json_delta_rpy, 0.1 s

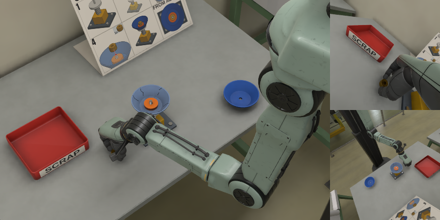R 582 1 19, 0 0 -100, 98 -21 0, 15, tips 19 33 149, 20 81 150, 8 53 76, -14 51 67. Base. Camera -127 683 1442, 37 -50 -78, -81 -59 -1

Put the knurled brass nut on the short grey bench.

{"arm": {"grip": 0.24, "thumb": {"thumb_x": 0.1, "thumb_y": -1.5, "thumb_z": -0.1}, "index": {"index_x": -0.3, "index_y": 1.7, "index_z": -0.2}, "middle": {"middle_x": 0.0, "middle_y": 0.8, "middle_z": 1.7}, "ring": {"ring_x": 0.5, "ring_y": -0.8, "ring_z": 2.0}}}
